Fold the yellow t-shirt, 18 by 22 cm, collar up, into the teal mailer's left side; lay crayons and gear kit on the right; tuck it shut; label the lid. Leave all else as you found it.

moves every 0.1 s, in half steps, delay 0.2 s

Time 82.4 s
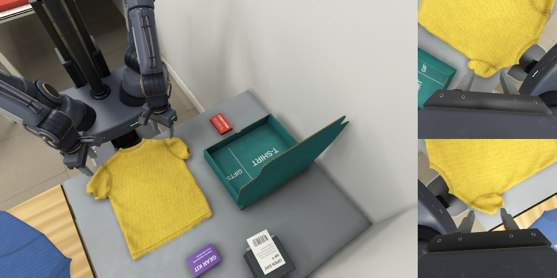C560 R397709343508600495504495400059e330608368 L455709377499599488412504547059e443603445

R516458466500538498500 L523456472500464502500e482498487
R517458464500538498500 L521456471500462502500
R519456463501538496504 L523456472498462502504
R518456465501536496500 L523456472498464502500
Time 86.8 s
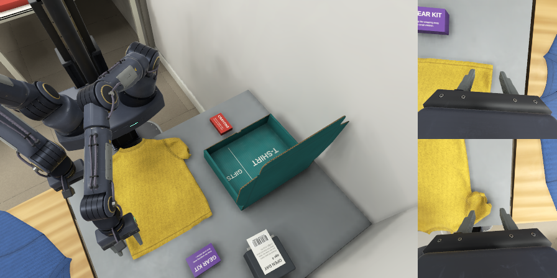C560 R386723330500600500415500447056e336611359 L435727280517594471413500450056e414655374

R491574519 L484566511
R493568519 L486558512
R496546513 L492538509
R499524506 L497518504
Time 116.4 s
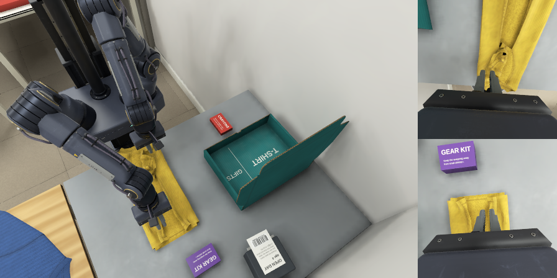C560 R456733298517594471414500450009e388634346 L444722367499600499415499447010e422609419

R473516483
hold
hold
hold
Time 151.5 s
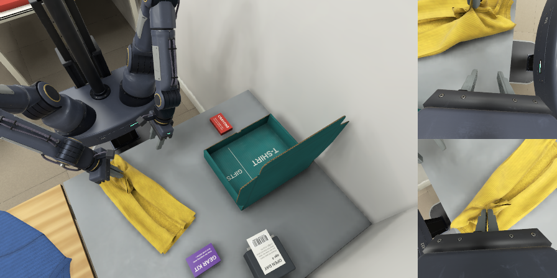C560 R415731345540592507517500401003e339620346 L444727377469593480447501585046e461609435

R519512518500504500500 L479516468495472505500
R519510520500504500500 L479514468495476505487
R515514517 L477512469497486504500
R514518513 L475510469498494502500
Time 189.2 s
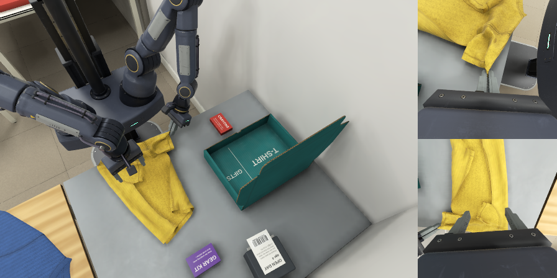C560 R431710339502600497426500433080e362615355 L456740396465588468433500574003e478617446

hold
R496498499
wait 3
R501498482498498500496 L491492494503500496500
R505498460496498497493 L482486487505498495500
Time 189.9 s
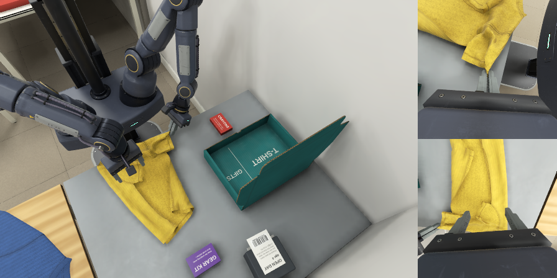C560 R431710339502600497426500433080e362615355 L456740396465588468433500574003e478617446

R505500450495498495500 L479482482505498493500
R507500450495498495500 L481482482507498493500
R506500452495496495495 L481482482507496493500
R506498454495496495494 L481482480505496493500
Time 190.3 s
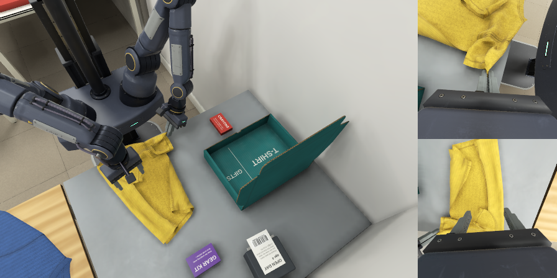C560 R432710330505600495427500432073e362616353 L453738393469591471432500573003e473614443

R505498458495498495500 L479482480505498493500
R504498466497498495500 L478484478507498493500
R503500470496498497500 L476484475508498491500
R505500472496498497495 L474484475508496491500
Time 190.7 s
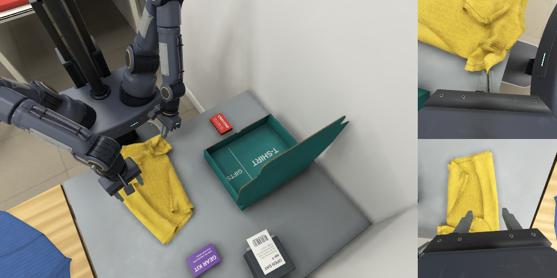C560 R434710321508599492429500430067e362618350 L449734389475594475430500572003e465610440

R505498472496498497500 L474484477508496491500
R505496472497498495500 L476486477508498491500
R505498470497498495500 L476486475509498494500
R503500472496498497500 L474486475509498494500e454494473
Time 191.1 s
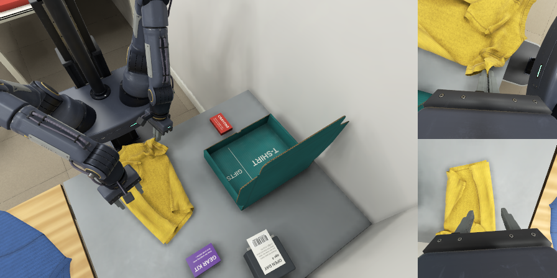C560 R435710314510599490430500429062e363620348 L444731383482596481429501570003e456607435

R502500478496498497500 L474490475508498491500
R500498486496498497497 L472494475508500491500
R500496488496500497500 L472496475507500493500
R500498488 L474498475507500493500
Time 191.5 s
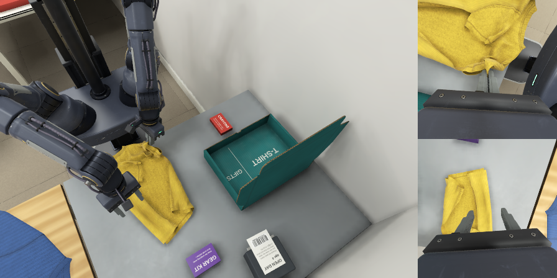C560 R436710309513598488431500428062e363621346 L438729378488598487428500569003e446606430

R500498490498500498500 L474498475508500491500
R500498490 L474498473508500491500
R502498490498500498500 L472496473507500493500
R502500490 L474498475507500493500
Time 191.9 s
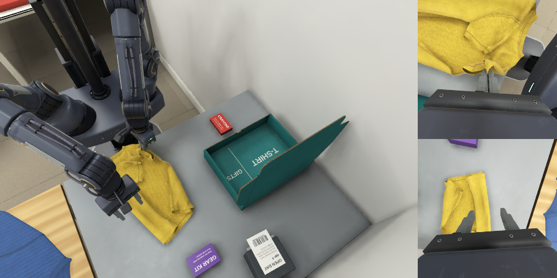C560 R436710306514598487431500428059e363622346 L433728372494600493428500569003e437607423

R501498494498500500500 L474502475508500491500
L476508475508500491500
R500498502 L476510477507500493500
L475510479507500493500
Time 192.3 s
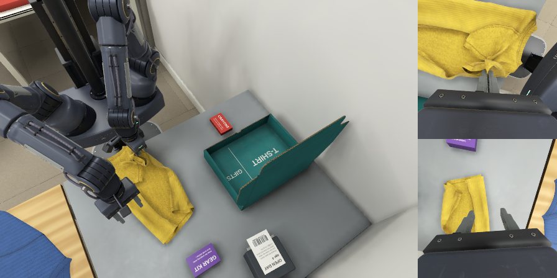C560 R436710304515598486431500428059e363622345 L427729366500600499428500569003e429609417

L476510477507500493500
L476512477510500492500
L476510477508500491500
L476510477507500493500
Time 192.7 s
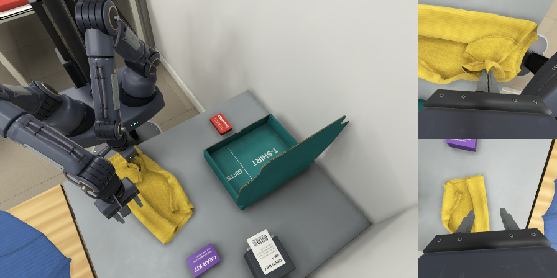C560 R436710304515598486431500428059e363622345 L422731360505600505428500569003e421613410

L481512482507500495500
L484514485505500495500
L484514485503500494500e471522479
L484512487503500496500e473522481
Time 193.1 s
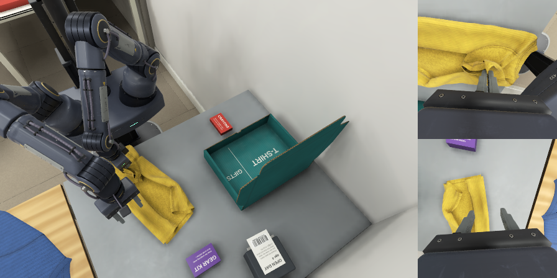C560 R436710304515598486431500428059e363622345 L418734356510599511428500569003e415618403

L486512487505500497500
L486514487505500495500
L484514485505500495500
L484514485503500496500
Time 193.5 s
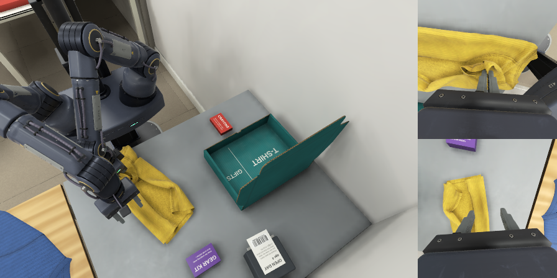C560 R436710304515598486431500428059e363622345 L414737352514598515428500569003e409623399

L486512485503500496500
L486512487505500497500
L491508492
L498502500
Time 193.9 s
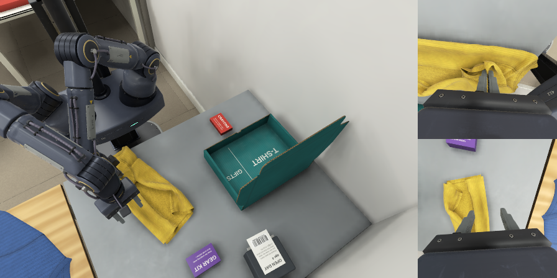C560 R436710304515598486431500428059e363622345 L411740349517597518428500570003e405628395

hold
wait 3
R501498504
hold
R502498502
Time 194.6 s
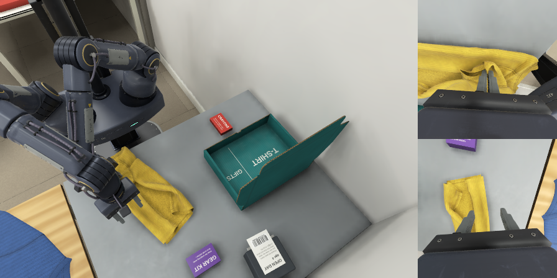C560 R436710304515598486431500428059e363622345 L410741348518597519428500570003e404630393

hold
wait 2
L501498504
L508490510498500502500
L515482517495500503500
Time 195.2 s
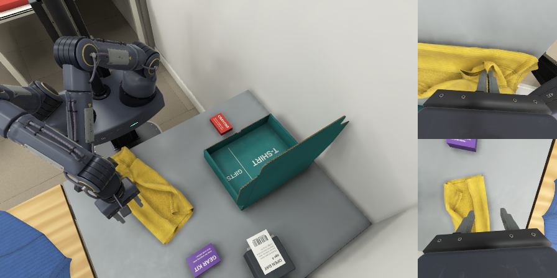C560 R437710304515598486431500428059e363622345 L410741348518597519428500570003e404630393

L518478522493500505500
L520478522493500505500
L520478522495500505500
L520478522495500505500
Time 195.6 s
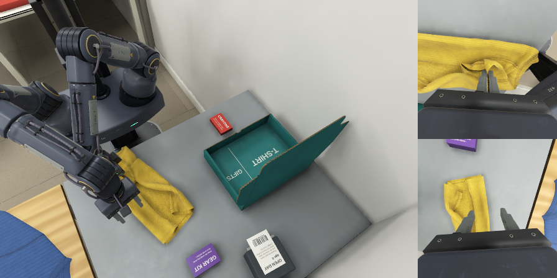C560 R437710304515598486431500428059e363622345 L413738351515598515428500570003e407625397

L520478522495500505500
L520478524495500505500
L522480526493500507500
L523484529492500509500
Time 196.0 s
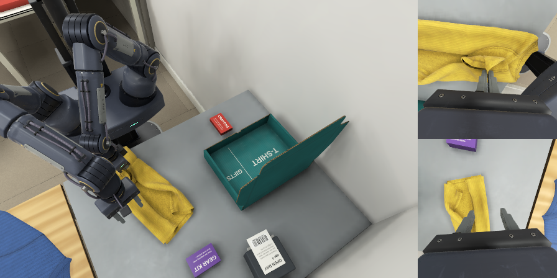C560 R437710304515598486431500428059e363622345 L418733356511599511428500570003e413619403

L525486529492500509500
L526486527493498507500
L526486527493498507500
L525486529491500506500
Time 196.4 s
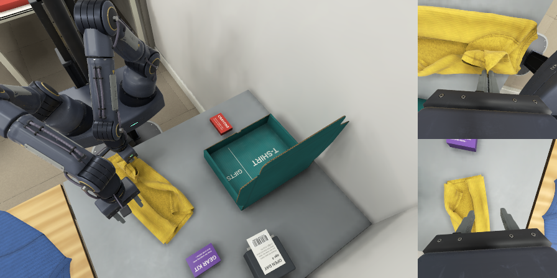C560 R437710304515598486431500428059e363622345 L423730361505600505428500570003e421613410

L525486529491500506500
L525486529492500509500
L527494529493500507500
L527502529493500507500e528492525
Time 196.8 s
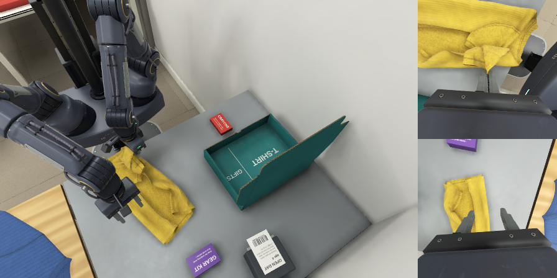C560 R437710304515598486431500428059e363622345 L429727367499600499428500569003e428609417

L525504531495500507500
L527504531495500505500
L527504531493500505500
L527504531493500507500
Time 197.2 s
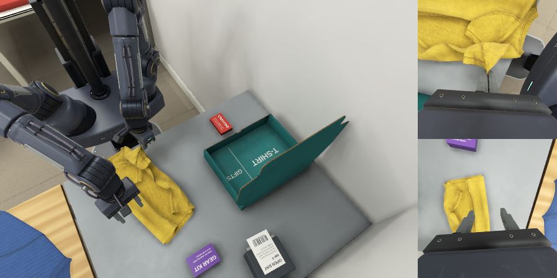C560 R437710304515598486431500428059e363622345 L434727373493600494428500569003e436607424

L527504531493500507500
L525504531495500505500
L522508526495500503500
L520512522495500503500
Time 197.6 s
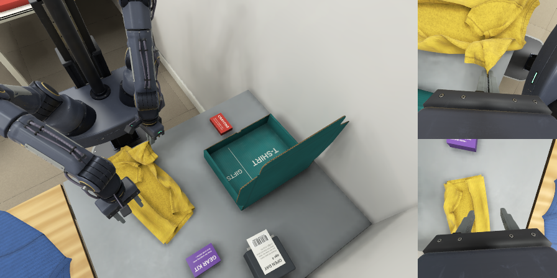C560 R437710304515598486431500428059e363622345 L441728380489599488428500569003e444606430

L518516522495500503500
L518516522495500503500
L518516522497500504500
L518516522497500504500
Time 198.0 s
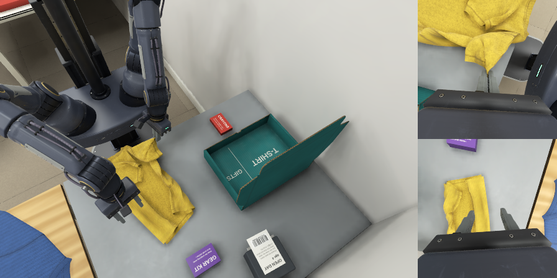C560 R437710304515598486431500428059e363622345 L445731385486598485428500569003e450606433

L518514522495500503500
L518514524495500505500
L518514522495500505500
L517514519
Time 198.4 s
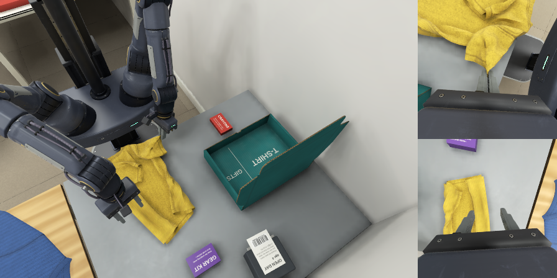C560 R437710304515598486431500428059e363622345 L449735389483597482428500570003e456608434

L510508514
L501502506500500500500
hold
hold
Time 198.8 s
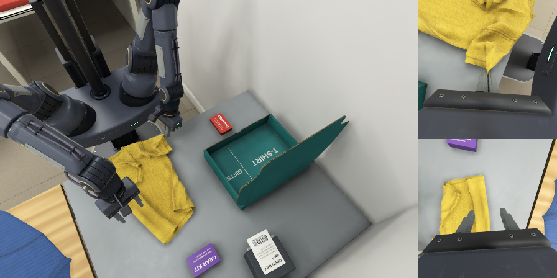C560 R437710304515598486431500428059e363622345 L452737392481596481428500570003e462609436

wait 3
L498498500
L490496490502500498500
L481492482505500495500
L477490480505500493500
L478490478505500493500
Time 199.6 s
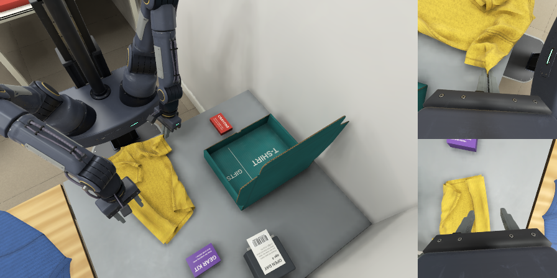C560 R437710304515598486431500428059e363622345 L451737391482597482428500569003e461609435

L478490478507500493500
L478490478507500493500
L477492480507500493500
L477494480507500493500
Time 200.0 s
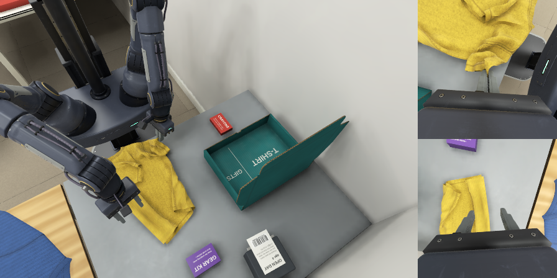C560 R437710304515598486431500428059e363622345 L446735386487598487428500570003e452608430

L478496478507500493500e452500471
L478496478508500491500e450502471
L477496480508500491500e456502474
L477496480507500493500e459504477
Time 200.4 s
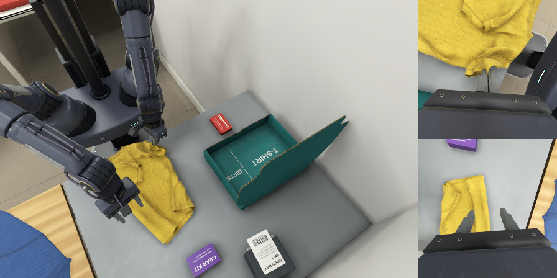C560 R437710304515598486431500428059e363622345 L441734381493599493428500570003e443607424

L478494478507500493500e459506477
L479496480508500491500e461508477
L479500480508500491500e464510475
L479504480507500493500e462514473
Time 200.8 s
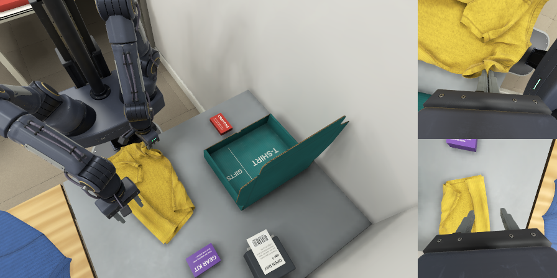C560 R437710304515598486431500428059e363622345 L437733376499600499428500570003e433608419

L479504480507500493500e464516473
L479504480508500491500
L481504482508500491500
L481504482507500493500
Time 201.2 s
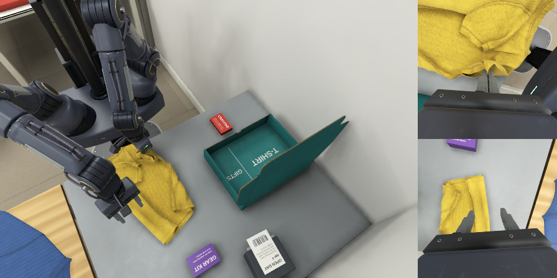C560 R437710304515598486431500428059e363622345 L432734371505600505428500570003e425611414

L481506480507500493500
L481506480507500493500
L481506482507500493500
L482508487505500495500
